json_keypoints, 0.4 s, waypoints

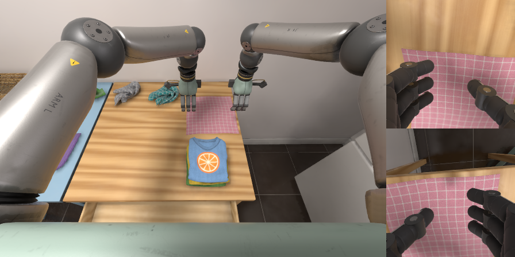R 656 -204 907, 0 0 -100, -100 0 0, 42, tips 0 -30 145, 23 29 147, 0 29 146, -23 29 147. L 650 21 909, -1 0 -100, 100 2 -1, 42, tips 0 30 145, 23 -29 146, 0 -29 147, -23 -29 147. Base. Head 0 54. Camera 129 -1 1444, 58 0 -82, 0 -100 0
{"right": {"points": [656.1, -204.0, 1026.9, 686.6, -203.9, 906.8, 625.0, -204.2, 907.0], "thumb": [0.0, -30.3, 144.9], "index": [23.0, 28.5, 146.8], "middle": [0.0, 29.1, 146.5], "ring": [-23.0, 28.9, 146.7]}, "left": {"points": [650.9, 20.8, 1028.6, 680.5, 21.8, 908.3, 618.9, 20.7, 909.0], "thumb": [0.0, 30.3, 145.3], "index": [23.0, -28.7, 146.4], "middle": [0.0, -29.0, 146.7], "ring": [-23.0, -28.9, 146.7]}, "base": [0.0, 0.0, 0.000], "head": [0.001, 0.950]}

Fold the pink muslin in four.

{"right": {"points": [683.5, -206.4, 974.8, 714.0, -205.8, 854.7, 652.1, -206.7, 854.9], "thumb": [0.0, -30.4, 144.8], "index": [23.0, 28.9, 146.5], "middle": [0.0, 29.2, 146.4], "ring": [-23.0, 29.0, 146.6]}, "left": {"points": [676.5, 12.7, 975.9, 706.8, 14.0, 855.8, 645.3, 12.3, 856.0], "thumb": [0.0, 30.4, 145.2], "index": [23.0, -28.8, 146.3], "middle": [0.0, -29.3, 146.6], "ring": [-23.0, -28.6, 146.6]}, "head": [0.003, 0.950]}
